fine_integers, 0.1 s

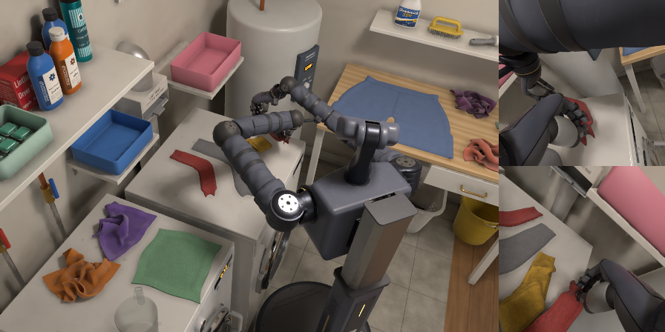R 725 11 956, 2 3 -100, 72 69 4, 0, tips 16 45 122, 21 58 125, 4 56 124, -13 53 122, -27 55 109. L 556 -42 956, 4 -1 -100, -97 24 -4, 0, tips 16 -45 122, 21 -58 125, 4 -55 124, -13 -53 122, -28 -55 109. Base. Camera -680 726 2224, 63 -31 -71, -39 -92 6
72477,1073,95574,12241,28813,565,0,1625,4486,12179,2125,5793,12506,394,5575,12445,-1253,5272,12196,-2716,5479,10942,55570,-4159,95583,-19242,24532,-428,0,1591,-4498,12172,2146,-5776,12516,372,-5496,12362,-1290,-5257,12173,-2785,-5489,10918,0,0,0

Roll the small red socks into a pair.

71929,3969,96517,12242,28808,538,0,1720,5330,11860,2070,4947,12196,418,5434,12388,-1253,5217,12193,-2703,5477,10943,54958,-1252,96580,-19256,24546,-403,0,1684,-5302,11830,2096,-5008,12260,387,-5333,12282,-1291,-5290,12173,-2779,-5484,10919,-1,0,-3
